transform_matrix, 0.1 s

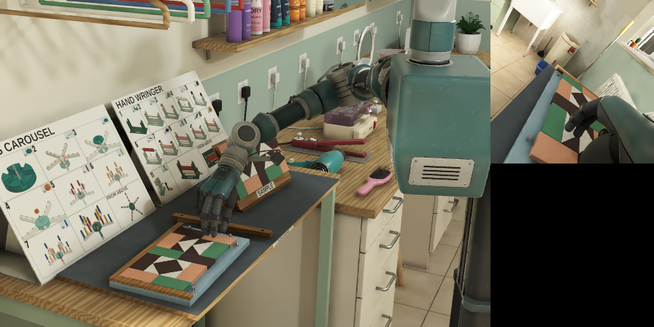R 455 -156 939, 10 23 -97, 34 91 25, 43, tips 16 18 124, 24 76 126, 7 76 125, -10 40 66, -21 39 60. Base. Camera 246 1249 1609, 10 -93 -34, -99 -11 1
matrix: -0.935 0.341 0.096 0.455 0.354 0.905 0.235 -0.156 -0.007 0.253 -0.967 0.939; gripper: 0.043; thumb: 0.016 0.018 0.124; index: 0.024 0.076 0.126; middle: 0.007 0.076 0.125; ring: -0.010 0.040 0.066; little: -0.021 0.039 0.060
base: 0.000 0.000 0.000

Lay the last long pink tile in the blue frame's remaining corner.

matrix: -0.929 0.359 0.089 0.453 0.370 0.901 0.228 -0.159 0.002 0.245 -0.970 0.982; gripper: 0.039; thumb: 0.016 0.017 0.124; index: 0.024 0.071 0.126; middle: 0.007 0.071 0.125
base: 0.000 0.000 -0.001
